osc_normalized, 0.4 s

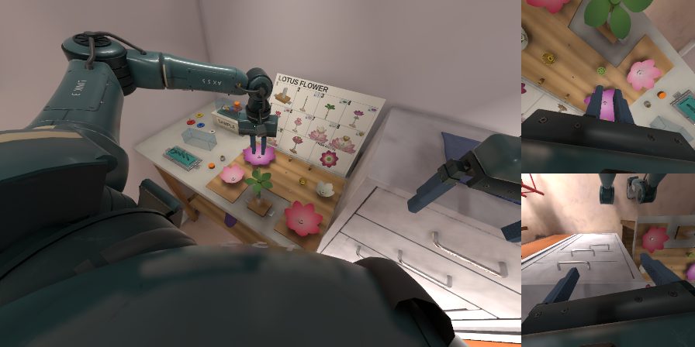R 356 -138 302, 1 0 -100, -20 98 0, 110. L 455 291 148, -2 -1 -100, -43 90 0, 20. Base. Head 34 49. Camera 94 43 536, 55 36 -76, 55 -83 0

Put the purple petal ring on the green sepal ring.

[0.000, 0.000, 0.000, 0.000, 0.000, 0.000, -1.00, 0.389, 0.272, -0.332, 0.000, 0.000, 0.000, 0.64, 0.000, 0.000, 0.000, 0.000, 0.000]
